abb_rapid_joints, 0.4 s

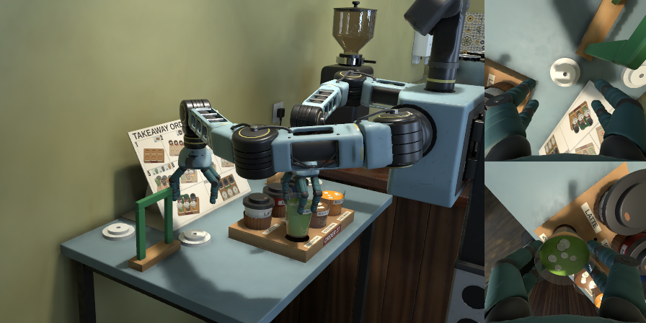R joints 95 -3 -97 96 -86 83 -47, 332 107 132, 1 0 -100, 82 -57 1, 61, tips 19 -39 131, 19 39 131, -19 38 131, -19 -39 131. L joints 80 36 -76 71 -101 95 61, 576 233 131, 0 0 -100, 89 46 0, 84, tips 19 50 131, 19 -50 131, -19 -51 131, -19 51 131. Torso joints 702. Base. Camera -187 1204 612, 51 -80 -30, -84 -55 4
T_ROB_R: MoveAbsJ [95.0,-2.5,-96.7,96.3,-86.5,82.8,-47.1], vmax, fine, tool0;
T_ROB_R: g_MoveTo 61.3;
T_ROB_R: Set_thumb [19.2,-39.0,130.8];
T_ROB_R: Set_index [18.6,38.5,131.2];
T_ROB_R: Set_middle [-18.6,38.1,131.3];
T_ROB_R: Set_ring [-18.6,-39.2,131.3];
T_ROB_L: MoveAbsJ [79.7,36.2,-76.0,71.2,-100.6,94.6,61.2], vmax, fine, tool0;
T_ROB_L: g_MoveTo 84.1;
T_ROB_L: Set_thumb [18.8,49.8,130.8];
T_ROB_L: Set_index [18.6,-50.4,131.0];
T_ROB_L: Set_middle [-18.6,-50.6,131.2];
T_ROB_L: Set_ring [-18.6,50.5,131.4];
Set_torso [702.2];
Set_base [0.0,0.0,0.0];

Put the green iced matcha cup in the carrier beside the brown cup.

T_ROB_R: MoveAbsJ [92.2,-3.3,-100.5,95.6,-89.5,79.8,-48.3], vmax, fine, tool0;
T_ROB_R: g_MoveTo 46.4;
T_ROB_R: Set_thumb [18.8,-32.1,130.4];
T_ROB_R: Set_index [18.6,27.9,130.4];
T_ROB_R: Set_middle [-18.6,26.5,130.2];
T_ROB_R: Set_ring [-18.6,-28.6,130.5];
T_ROB_L: MoveAbsJ [79.4,36.2,-76.1,71.2,-100.8,94.3,61.2], vmax, fine, tool0;
T_ROB_L: g_MoveTo 84.0;
T_ROB_L: Set_thumb [18.9,49.6,130.8];
T_ROB_L: Set_index [18.6,-50.1,131.0];
T_ROB_L: Set_middle [-18.6,-50.5,131.2];
T_ROB_L: Set_ring [-18.6,50.2,131.5];
Set_torso [704.9];
Set_base [-0.1,0.0,0.0];
